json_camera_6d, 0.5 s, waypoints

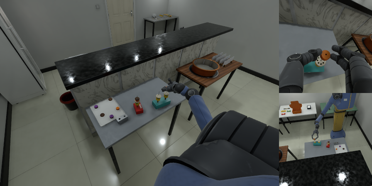R 255 -59 1160, -13 -10 99, 90 -44 8, 27, tips 0 -22 175, 15 29 178, -15 26 178. Base. Head -38 42. Camera 955, 0 -74 -67
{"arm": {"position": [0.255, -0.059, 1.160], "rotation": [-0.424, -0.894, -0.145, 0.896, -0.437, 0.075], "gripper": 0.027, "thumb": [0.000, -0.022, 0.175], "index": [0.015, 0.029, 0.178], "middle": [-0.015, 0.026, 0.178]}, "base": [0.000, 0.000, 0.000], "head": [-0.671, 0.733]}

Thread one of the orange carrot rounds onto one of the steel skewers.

{"arm": {"position": [0.255, -0.049, 1.168], "rotation": [-0.425, -0.894, -0.145, 0.896, -0.438, 0.075], "gripper": 0.012, "thumb": [0.000, -0.018, 0.173], "index": [0.015, 0.028, 0.178], "middle": [-0.015, 0.020, 0.176]}, "base": [0.000, 0.000, 0.000], "head": [-0.670, 0.733]}
